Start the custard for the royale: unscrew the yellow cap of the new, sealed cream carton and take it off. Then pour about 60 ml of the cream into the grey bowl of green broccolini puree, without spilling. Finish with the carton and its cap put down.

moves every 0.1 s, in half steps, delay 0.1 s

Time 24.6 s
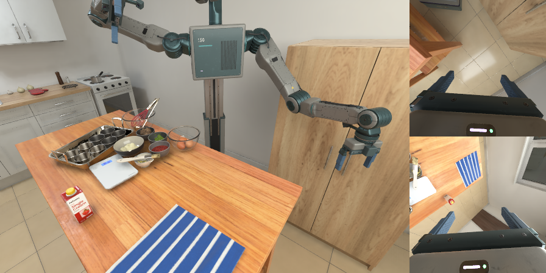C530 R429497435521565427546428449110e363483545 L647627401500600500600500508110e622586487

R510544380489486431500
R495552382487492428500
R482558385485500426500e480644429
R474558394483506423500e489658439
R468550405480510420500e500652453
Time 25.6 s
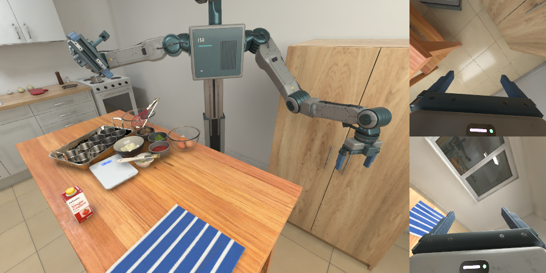C530 R422514394556495417453416473110e362542522 L647626401500600500600500508110e622586487

R414580447492542418500
R409604453497546422500
R407624460504548424500
R409640469510552427500
R410648476514556429500
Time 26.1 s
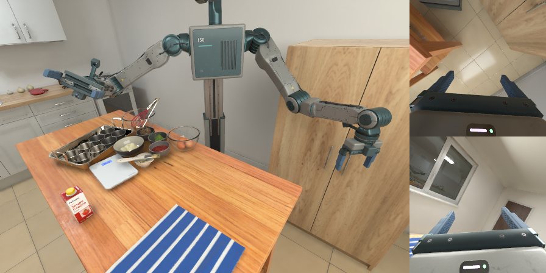C530 R405533382518471406411455497110e376572520 L647627401500600500600500508110e622586487

R415654482521560431500
R429656489527560433500
R446658495533556436500
R469658503538550442500
R489658509540542448500
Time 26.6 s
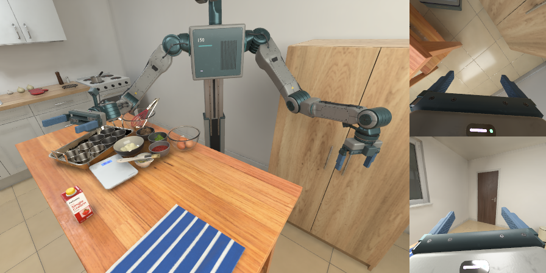C530 R390565378469490405405498531110e394592517 L647627401500600500600500508110e622586487

R506658516544536456500
R518656524546530462500
R524652532550524469500
R525644536549518475500
R526630541547514482500
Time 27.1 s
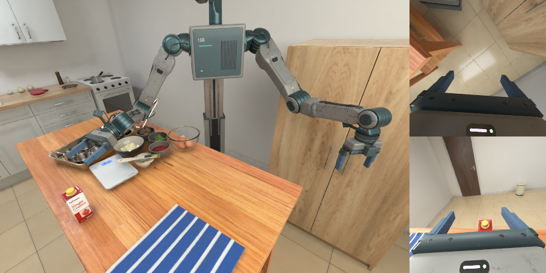C530 R391597382450530418416509554110e409602515 L647627401500600500600500508110e622586487

R523612540541510487500
R521592537535506489500
R517570533528504493500
R512546524519502495500
R507524515
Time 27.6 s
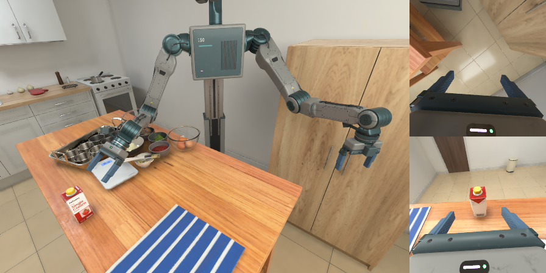C530 R395618389450553432420501560110e415606515 L647627401500600500600500508110e622586487

hold
hold
hold
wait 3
R500494503
hold
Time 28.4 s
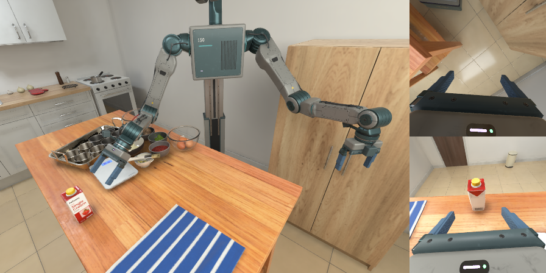C530 R396620390450556434420500560110e415606515 L647627401500600500600500508110e622586487

hold
hold
R495504497500500500497
R488512489
R477524472500500500496
R468536459
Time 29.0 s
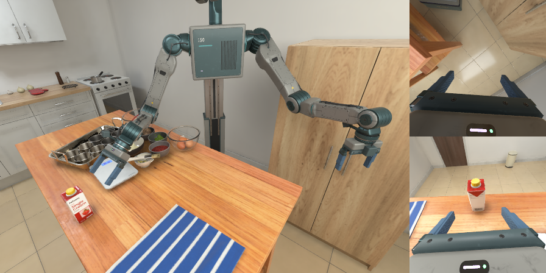C530 R395621389450556434420500560106e415606514 L647627401500600500600500508110e622586487

R457550445500500500496
R450558437
R449558436500500500496
R452552439
R459544451500500500496
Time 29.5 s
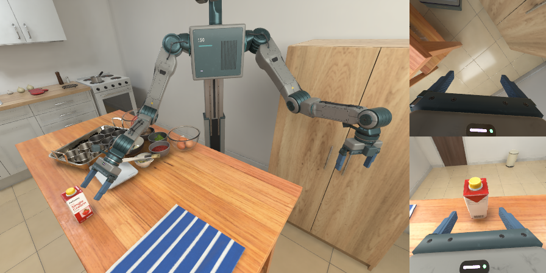C530 R386632377450556434420500561098e418603503 L647627401500600500600500508110e622586487

R468532462
R478522474499500498496
R484512484
R492504494500500500496
hold
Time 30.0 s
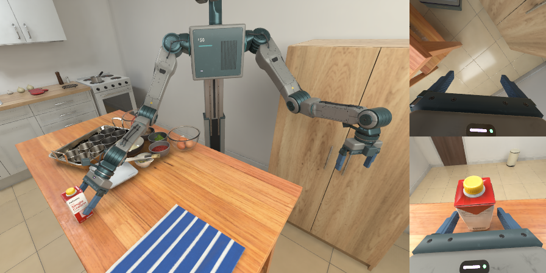C530 R381638370450556434420500561086e419601496 L647627401500600500600500508110e622586487

R500498500500500500496
hold
R501498502500500500496
R500496503
R500496503500500500496
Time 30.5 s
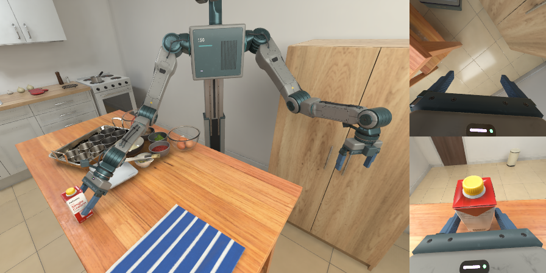C530 R380638370450556434420500561078e419600496 L647627401500600500600500508110e622586487

hold
R500496503500500500496
hold
R500498503500500500496
hold
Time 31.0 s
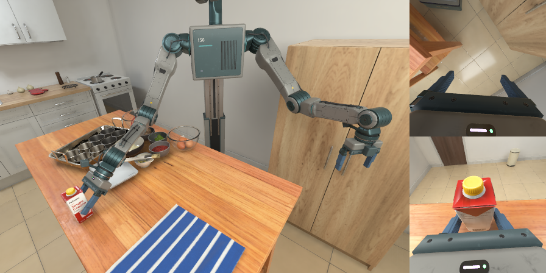C530 R380638370450556434420500560066e419600496 L647627401500600500600500508110e622586487

R500498503500500500496
hold
R501496502498500501496
hold
R501496502500500500496
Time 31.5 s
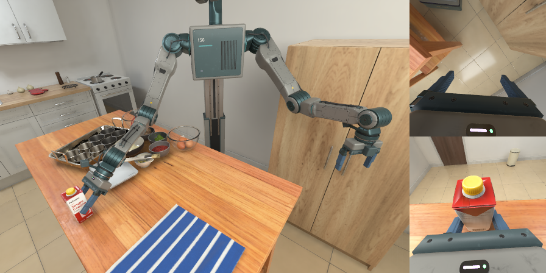C530 R380638370450556434420500561058e419601496 L647627401500600500600500508110e622586487

hold
R500496503500500500496
hold
hold
hold
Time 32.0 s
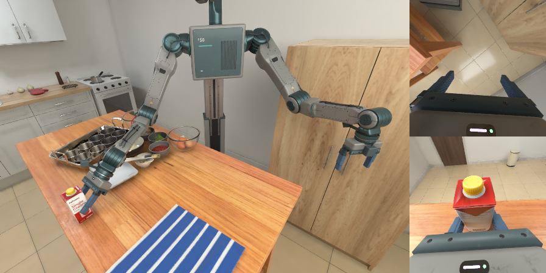C530 R380638370450556434420500560055e419601496 L647627401500600500600500508110e622586487

hold
R501486504
R501474507500502500500
R501456520500508500500
R502444537499516498500
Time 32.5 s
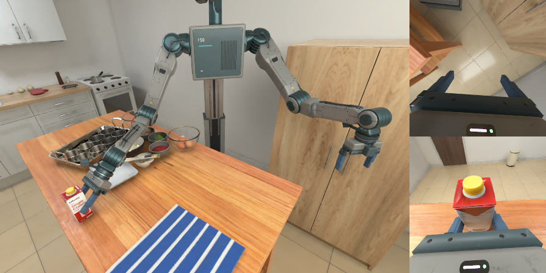C530 R380637370449556435421500561055e418601497 L647627401500600500600500508110e622586487

R504438561498526501500
R507440580498534501500
R508448597498542501500
R510460609498546501500
R512472618500550500500
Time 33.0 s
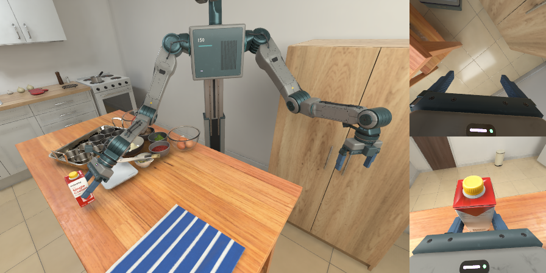C530 R381626384438556446435500576055e417604505 L647627401500600500600500508110e622586487

R513482622500550500500
R514496623500550500500
R514508621498546501500
R514522605500540503500
R511532585500532503500
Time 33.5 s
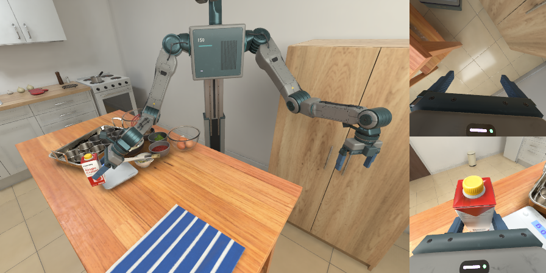C530 R384625407423556469463500593055e420608515 L647627401500600500600500508110e622586487

R508540556501522502500
R505540535
R503530516500506500500
R501518507
hold
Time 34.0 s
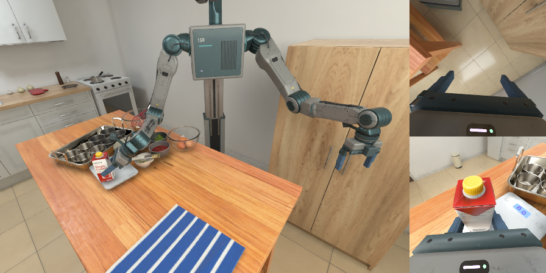C530 R385633416420556479474500597055e423610518 L647627401500600500600500508110e622586487

R500500503500500500512
hold
hold
hold
hold
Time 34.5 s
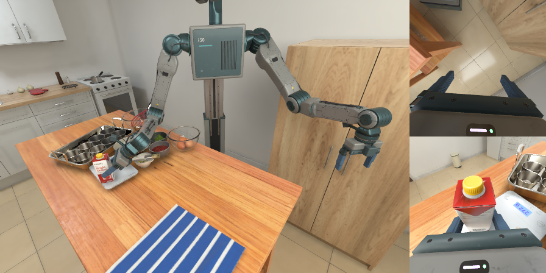C530 R385633416420556479475500597067e423610518 L647627401500600500600500508110e622586487

hold
hold
hold
hold
hold
hold
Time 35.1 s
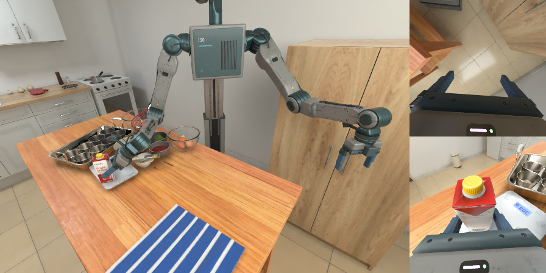C530 R385633416420556479475500597067e423610518 L647627401500600500600500508110e622586487

hold
hold
R500498503
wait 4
R501498502500500500496 L494496499500504500497
L489494496500508500495
L480490491498518501500
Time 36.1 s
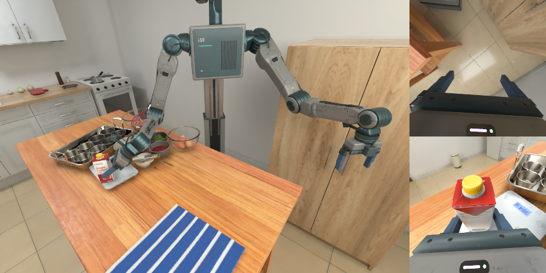C530 R385634416420556479475500597067e423610518 L647626400500600500600500507106e622586486

L470488486500526503496
R498498501500500500496 L461484481500534503500
L455482477501538502500
R498498501500500500496 L451482476501542502500
L448480475500544503495
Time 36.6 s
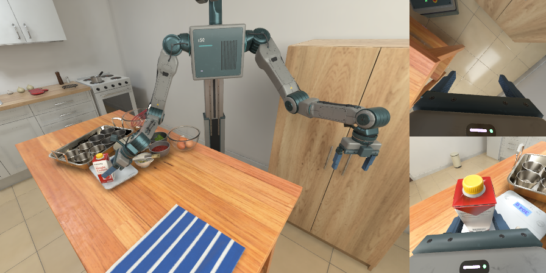C530 R385634416420556479475499597056e423610518 L640624396499600501599501484102e617584482

R500496503498500501496 L448478475500546503500
L447478477500546503500
R501486502 L448478475500544503500
R502474499500498500500 L447478477500544503495
R508456488500492500500 L448478478500544503500
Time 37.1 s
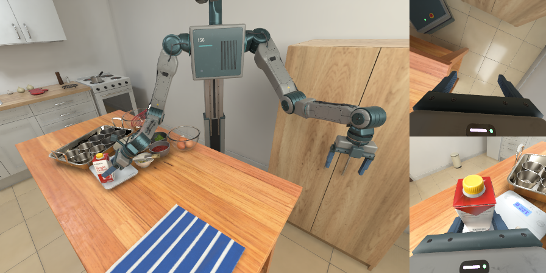C530 R385633416420556479474500597055e423610518 L629620390497600501589503454092e611582477

R519446476500484500500 L448478478500544503497
R532440458500474500500 L448476478500544503500
R544440443498464501500 L448478478500544503500
R552444428498458501500 L449478480498546501500
R558452423498452501500 L449476480498546501495
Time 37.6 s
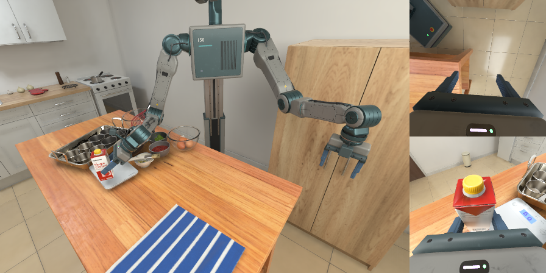C530 R391622407425556465457500590055e424610515 L618616385496600503570505429089e604579472

R560454419500450500500 L448476481498546501500
R563456419500450500500 L448476481500544503500
R563458419500448500500 L448476481500544503500
R566458419497448500500 L449476483500544503495
R567458421497448500500 L448478484498544501500
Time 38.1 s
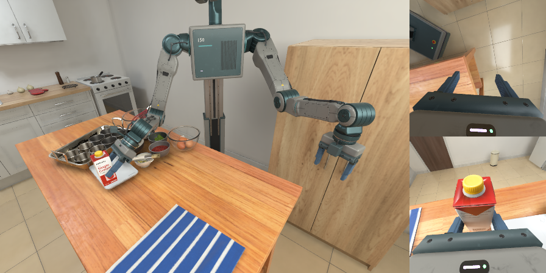C530 R403615390442556441429499570055e427609509 L608612381495600504544505411079e597575467

R568460422498448501500 L448476484498544501500
R571460423500450500500 L448476484498544501500
R574464426500450500500 L448476484498546501495
R578464428499448498500 L449476485498546501500
R582466429499448498500 L449476485498546501497
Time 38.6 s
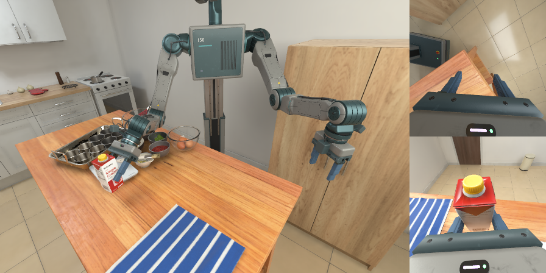C530 R418608374466556425409500541055e429607501 L597608377496600504514505401074e590571463

R586470434500448500500 L449476485498544501500
R591470437498448501500 L449474485498544501500
R599476444498448501500 L450476487498544501500
R607478447499448498500 L449476485498544501495
R614484452499450498500 L450474487498544501500
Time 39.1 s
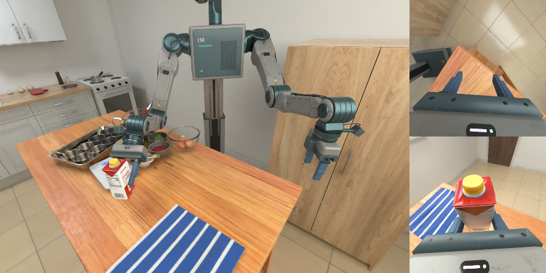C530 R436604361494556417400499506055e434604492 L586604373497600505483504402066e583567460

R622488459499450498500 L449474488498544501500
R631494467500448500500 L449474488498546501500
R638498471500448500500 L449474488497546503495
R645504481500448500500 L448476491497546503500
R650508487499450498500 L451474491496544501500
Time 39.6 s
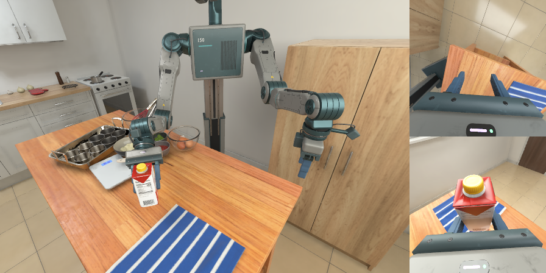C530 R462603354523556421404500471055e445601484 L576599370497600505453503412061e577561457

R655512496499452498500 L450474493497544500500
R656516503499454498500 L450474493497544500495
R655518509500454500500 L448472491497544500500
R655520514500456500500 L448472491496544501497
R653522518500458500500 L450474493496544501500
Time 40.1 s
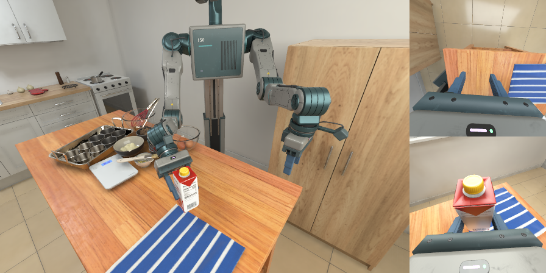C530 R492607354548556432418500442055e460599479 L565595367498600504428501431053e571556455

R653522521500458500500 L448472494496546501500
R653522524500460500500 L449472495497544500500
R650524527500460500500 L449472495497544500495
R649524529499460498500 L449472495497544500500
R646524529499462498500 L451474497496544498500
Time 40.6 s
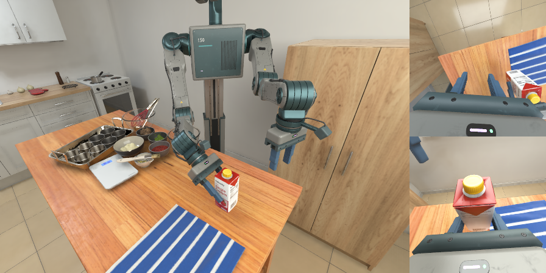C530 R523613358565556449438500422055e476595476 L555590365499600502410500456048e565550453

R635522528500464500500 L452474498496542498500
R618518526500470500500 L459476500496536498500
R589514522500476500500 L469482503497528500500
R564508517500482500500 L477486504498520501500
R536502512 L487490503
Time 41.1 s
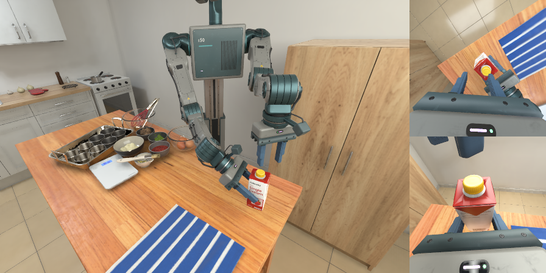C530 R546618362574556463455500411055e486589472 L547586364500600500402500479048e560546453

hold
hold
hold
hold
hold
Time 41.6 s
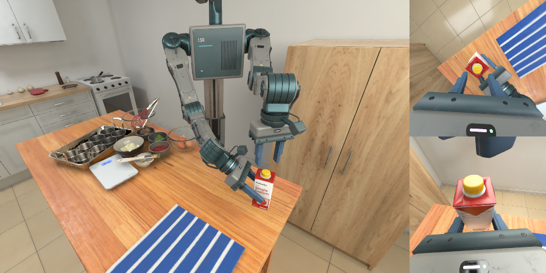C530 R548618363575556465457500410055e487588471 L546586363500600500402500481048e560545453

L501496507
L502494509
L502494512
hold
R500494503499500498500
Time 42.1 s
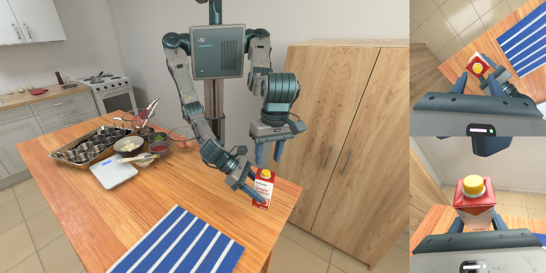C530 R548618363575556465457500410055e487588471 L546586364500600500402500481048e560547453

hold
hold
hold
L501504504500500500496
L500512503499500498489
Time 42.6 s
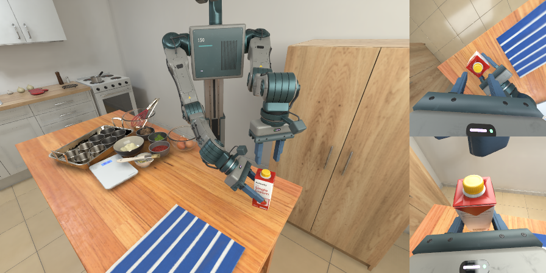C530 R548618363575556464457500410055e487588471 L546586364500600500402500481048e560547453

L501526502
L501538502
L501546502
L501546502
L501536502
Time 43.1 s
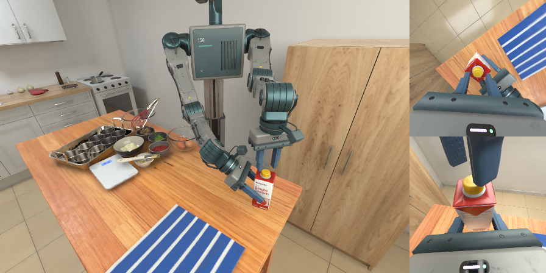C530 R548618363575556464457500410055e487588471 L546594363500600500402500481037e560548453

L501522504
L501510504
hold
hold
L499496506500500500463
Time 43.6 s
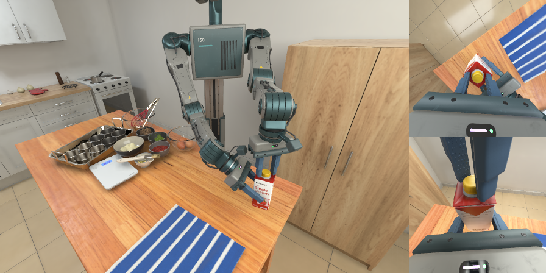C530 R548618363575556464457500410055e487588471 L546597363500600500402500481037e560548453

hold
hold
hold
hold
hold
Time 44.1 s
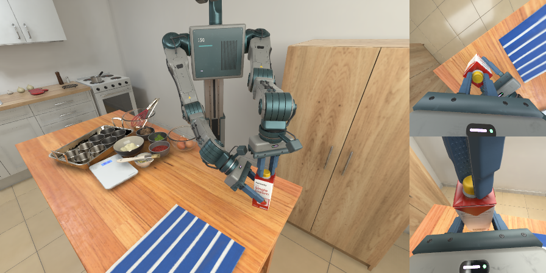C530 R548618363575556464457500410055e487588471 L546597363500600500402500481026e560547453

hold
L501496507
hold
hold
hold
